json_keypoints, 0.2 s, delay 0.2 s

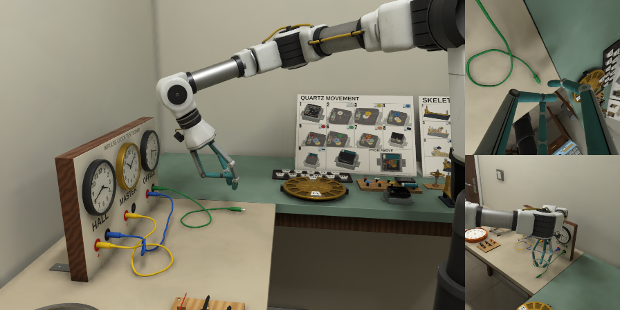R 445 -396 74, -44 -17 -88, -82 -32 47, 32, tips 0 28 181, 17 10 199, -17 10 199. Camera 405 567 433, 3 -96 -27, -100 -3 0
{"arm": {"points": [497.6, -375.1, 180.4, 466.5, -387.1, 62.2, 423.6, -404.0, 86.7], "thumb": [0.0, 27.9, 180.8], "index": [17.4, 9.6, 199.2], "middle": [-17.0, 10.0, 199.5]}}

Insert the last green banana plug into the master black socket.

{"arm": {"points": [496.3, -404.2, 170.7, 463.1, -400.3, 52.5, 417.2, -395.5, 77.2], "thumb": [0.0, 28.1, 180.7], "index": [17.5, 9.6, 199.1], "middle": [-16.8, 9.8, 199.4]}}
